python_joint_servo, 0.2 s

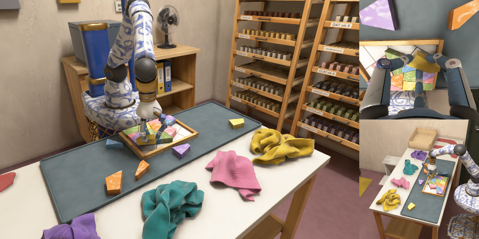R joints -26 28 -44 109 24 52 92, 482 -64 70, 1 0 -100, -52 -86 -1, 33, tips 0 -23 146, 21 13 146, -21 13 146. Torso joints 495. Base. Camera 1124 -415 531, -70 53 -48, 60 80 -1
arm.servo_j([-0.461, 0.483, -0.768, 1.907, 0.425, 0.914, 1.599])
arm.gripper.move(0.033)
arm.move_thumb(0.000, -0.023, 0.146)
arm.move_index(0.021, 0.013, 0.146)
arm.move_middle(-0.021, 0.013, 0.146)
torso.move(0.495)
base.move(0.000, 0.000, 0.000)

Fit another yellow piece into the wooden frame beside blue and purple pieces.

arm.servo_j([-0.441, 0.493, -0.758, 1.905, 0.445, 0.918, 1.592])
arm.gripper.move(0.018)
arm.move_thumb(0.000, -0.018, 0.144)
arm.move_index(0.012, 0.010, 0.143)
arm.move_middle(-0.012, 0.009, 0.143)
